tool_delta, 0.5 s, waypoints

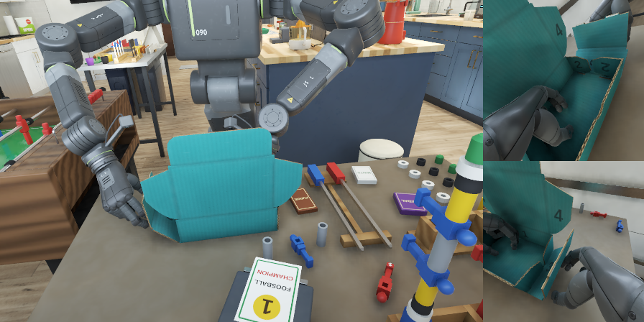R -233 413 536, 50 84 20, 21 11 -97, 50, tips 15 14 124, 23 79 125, 6 79 125, -10 40 66, -21 39 60. L -28 433 545, -14 99 6, 45 1 89, 35, tips 15 -23 124, 23 -74 125, 6 -73 124, -10 -40 65, -21 -39 59. Base. Camera 450, -3 48 87, 100 5 0

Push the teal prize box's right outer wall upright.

R538502496518527525501t500500500i500500500m500500500l500500499 L499504510499501500504t500503501i500501500m501498501r500500499l500500500 B500500500
